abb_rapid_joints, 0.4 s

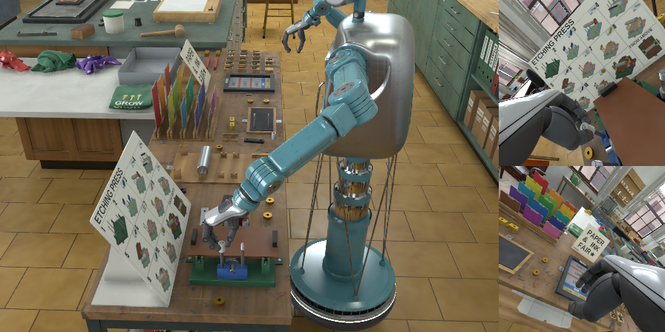R joints -11 54 44 136 65 -94 18, 345 -420 210, 0 0 -100, 100 0 0, 27, tips 14 26 124, 21 68 125, 4 68 125. L joints 60 108 -90 68 137 -32 -39, 259 767 122, -2 2 -100, -92 -39 1, 7, tips 16 -36 124, 24 -58 125, 6 -57 125. Torso joints 351. Base. Camera -79 1668 949, 24 -81 -53, -96 -29 0
T_ROB_R: MoveAbsJ [-11.2,54.5,43.5,136.2,65.1,-94.4,18.3], vmax, fine, tool0;
T_ROB_R: g_MoveTo 27.2;
T_ROB_R: Set_thumb [14.5,25.6,124.0];
T_ROB_R: Set_index [21.0,67.6,125.1];
T_ROB_R: Set_middle [3.8,67.9,125.3];
T_ROB_L: MoveAbsJ [60.1,107.8,-89.7,68.0,137.4,-31.6,-39.4], vmax, fine, tool0;
T_ROB_L: g_MoveTo 7.0;
T_ROB_L: Set_thumb [15.8,-35.5,123.8];
T_ROB_L: Set_index [24.4,-57.7,124.9];
T_ROB_L: Set_middle [6.0,-57.4,125.0];
Set_torso [351.0];
Set_base [0.0,0.0,0.0];

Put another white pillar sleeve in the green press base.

T_ROB_R: g_MoveTo 27.4;
T_ROB_R: Set_thumb [14.6,25.5,124.0];
T_ROB_R: Set_index [21.0,67.2,125.0];
T_ROB_R: Set_middle [3.8,68.1,125.4];
T_ROB_L: MoveAbsJ [62.4,105.9,-94.2,66.6,140.2,-29.6,-42.2], vmax, fine, tool0;
T_ROB_L: g_MoveTo 0.0;
T_ROB_L: Set_thumb [15.8,-48.5,119.8];
T_ROB_L: Set_index [21.9,-50.3,122.2];
T_ROB_L: Set_middle [5.7,-50.4,121.9];
Set_base [0.0,0.1,0.0];
